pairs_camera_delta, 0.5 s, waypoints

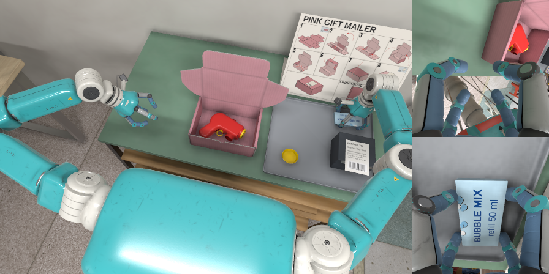R 548 -69 1007, 1 43 90, 79 -56 26, 77, tips 0 -44 124, 47 0 124, 0 46 123, -46 0 124. L -186 -75 863, 59 30 75, 49 -87 -4, 47, tips 0 30 123, 30 0 124, 0 -30 123, -31 0 124. Base. Camera 1723, -2 -44 -90

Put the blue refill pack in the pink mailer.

R: position x=+0 y=+0 z=+0 grip=-17 thumb thumb_x=+0 thumb_y=+14 thumb_z=-3 index index_x=-26 index_y=-1 index_z=-5 middle middle_x=+0 middle_y=-25 middle_z=-5 ring ring_x=+26 ring_y=-1 ring_z=-6 | L: position x=+0 y=+0 z=+0 rotation rx=-0.1 ry=-0.1 rz=-0.3 grip=-1 thumb thumb_x=+0 thumb_y=+0 thumb_z=+1 index index_x=+0 index_y=+0 index_z=+0 middle middle_x=+0 middle_y=+0 middle_z=+0 ring ring_x=+0 ring_y=+0 ring_z=+0 | base forward=-1 left=+0 turn_left=+0.1
